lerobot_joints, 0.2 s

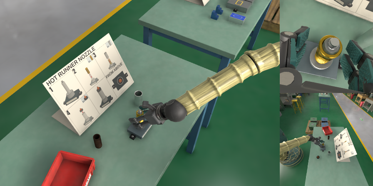R joints 151 53 19 117 -119 -47 -94, 783 -443 93, 69 -22 -69, -30 -95 0, 71. Torso joints 480. Camera 591 240 1067, 18 -63 -75, -96 -27 0
{"j1.pos": 151.0, "j2.pos": 53.1, "j3.pos": 19.4, "j4.pos": 117.1, "j5.pos": -119.1, "j6.pos": -47.2, "j7.pos": -93.7, "grip.pos": 63, "t1.pos": 479.8}

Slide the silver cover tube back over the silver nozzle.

{"j1.pos": 151.6, "j2.pos": 53.0, "j3.pos": 19.2, "j4.pos": 117.2, "j5.pos": -118.6, "j6.pos": -47.3, "j7.pos": -94.1, "grip.pos": 63, "t1.pos": 479.9}
